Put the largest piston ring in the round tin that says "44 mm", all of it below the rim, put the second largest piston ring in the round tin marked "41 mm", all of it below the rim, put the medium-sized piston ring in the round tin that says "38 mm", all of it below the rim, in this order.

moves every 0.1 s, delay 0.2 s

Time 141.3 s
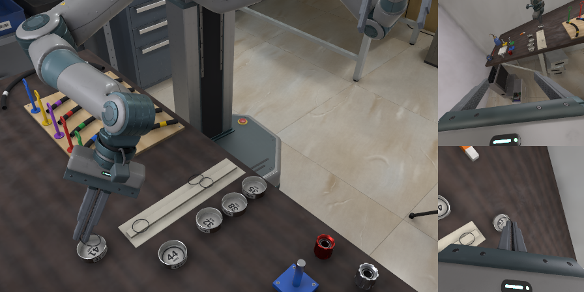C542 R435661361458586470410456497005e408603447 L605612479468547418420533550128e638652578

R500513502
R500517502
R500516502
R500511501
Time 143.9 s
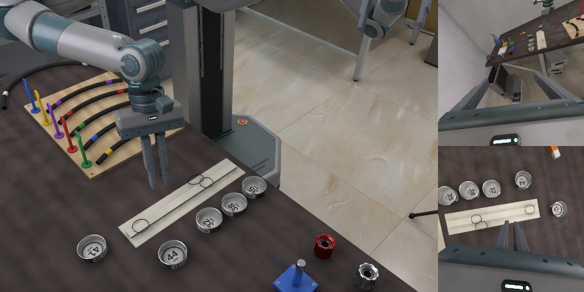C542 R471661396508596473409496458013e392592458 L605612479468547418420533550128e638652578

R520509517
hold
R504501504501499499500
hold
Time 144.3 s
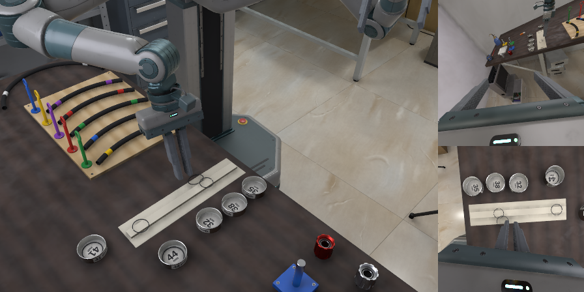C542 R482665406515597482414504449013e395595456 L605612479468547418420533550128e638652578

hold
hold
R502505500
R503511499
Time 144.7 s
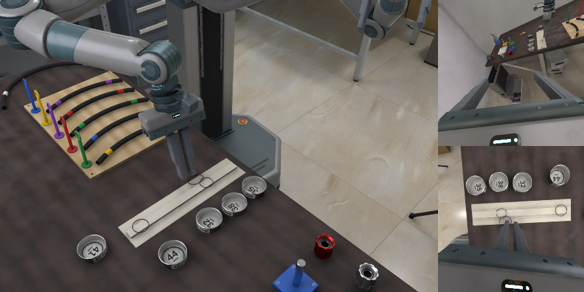C542 R483666407516597483415505448013e395596455 L605612479468547418420533550128e638652578

R504515499
R503514499
R502511500
R502507500
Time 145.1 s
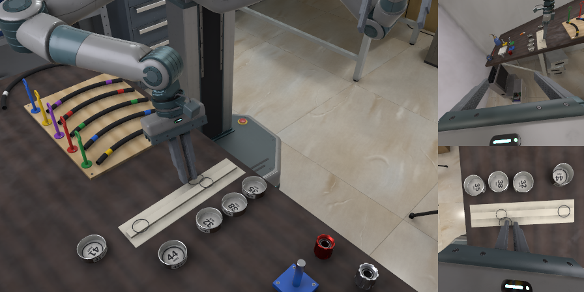C542 R484669406516597483415505448013e396597455 L605612479468547418420533550128e638652578

R501504500
hold
hold
hold
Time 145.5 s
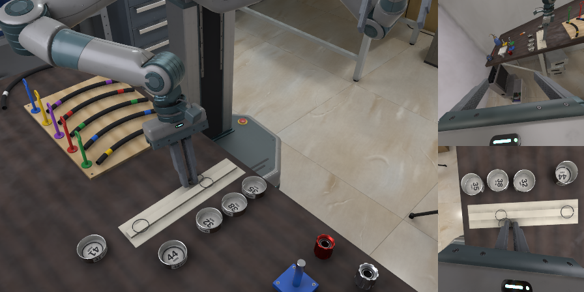C542 R484672406516597483414505448013e397599455 L605612479468547418420533550128e638652578

R501501500500500500494
hold
R501501501
hold
R501501501499500500497
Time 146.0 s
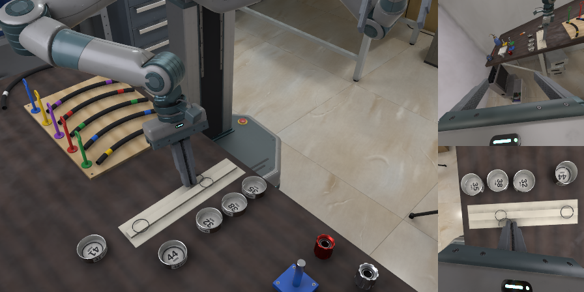C542 R484672406516597483414505448006e397599454 L605612479468547418420533550128e638652578

hold
hold
R501501501500500500508
hold
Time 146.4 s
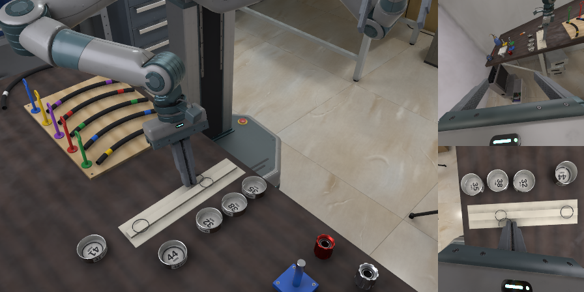C542 R484672406516597482414504448005e397599454 L605612479468547418420533550128e638652578

hold
hold
hold
R501491500498498501500
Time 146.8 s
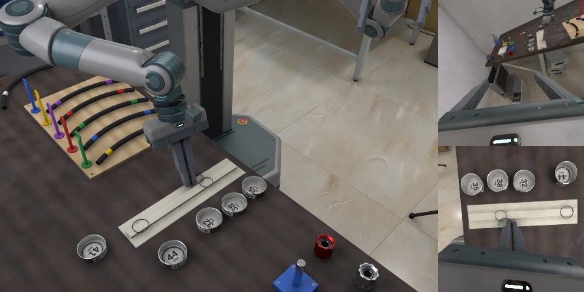C542 R484672406516597482414504448005e397599454 L605612479468547418420533550128e638652578

R503481499495495503500
R509472494491491507500
R516469489488487510500
R524472482487485511500
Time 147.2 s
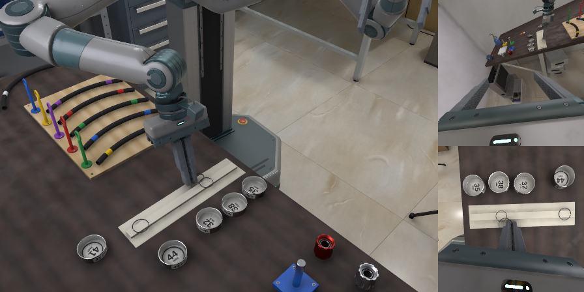C542 R484669405515597480416502446005e397599454 L605612479468547418420533550128e638652578

R530476476487483511500
R533482473487482512500
R535486472487482512500
R534492473487483514500
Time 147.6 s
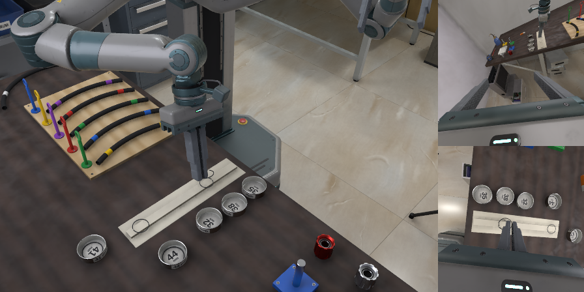C542 R490662401509595471425487435005e405603449 L605612479468547418420533550128e638652578

R533496475487485515500
R529503478488487515500
R524507482490490513500
R516508489493493509500
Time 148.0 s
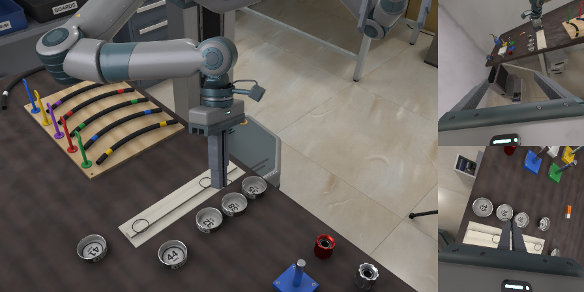C542 R501659392502592460441468426005e419609442 L605612479468547418420533550128e638651578

hold
hold
hold
R500499501
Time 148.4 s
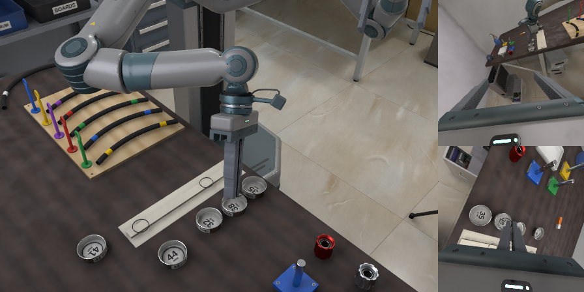C542 R507661387495587452453455424005e428613439 L605612479468547418420533550128e638651578

hold
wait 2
R500506501
R499513501
R499518501
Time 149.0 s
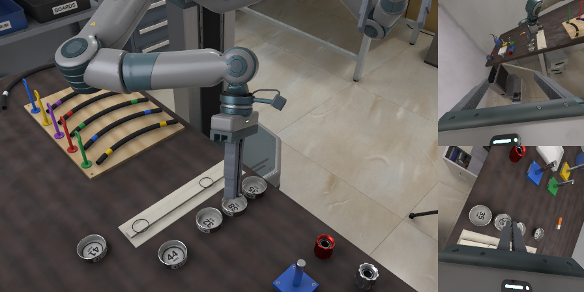C542 R507661387495587451453455424005e428613439 L605612479468547418420533550128e638652578

R500516501
R500511501500500500500
R500507502500500500510
R500503501500500500508
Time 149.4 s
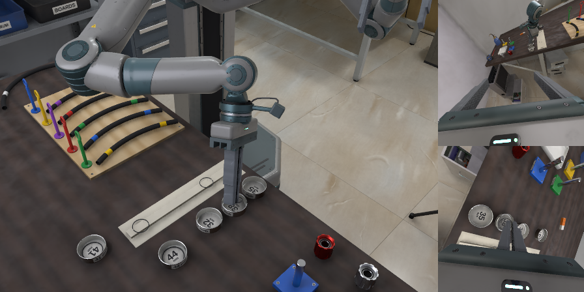C542 R507666387495587451453455424005e428614440 L605612479468547418420533550128e638652578

R500501501
hold
hold
hold
R500486502501500500500
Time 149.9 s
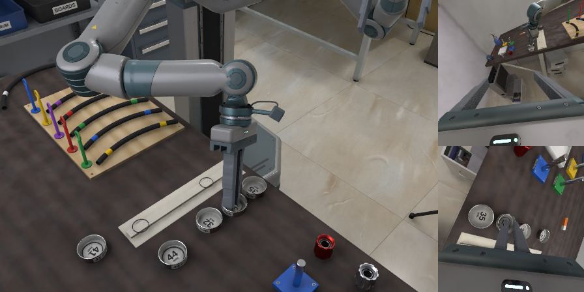C542 R507668387495587452453455424013e428615440 L605612479468547418420533550128e638652578

R499473504502500498500
R498456508505499496500
R496446514507499494540
R495438519509498493540
R494437523510498492540
